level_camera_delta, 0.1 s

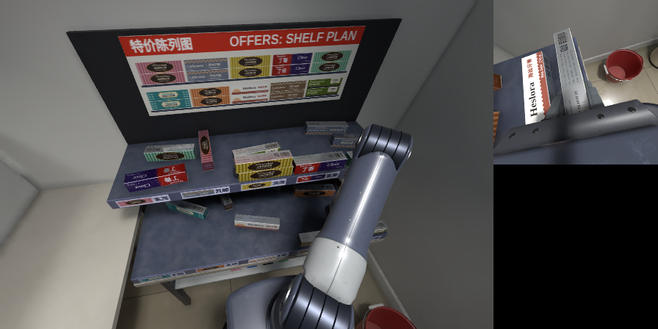R 461 804 392, 64 76 11, 17 0 -99, 37. Base. Head -10 46. Camera 840, 0 72 70, 100 0 0

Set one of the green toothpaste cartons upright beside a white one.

R499511500500500501463
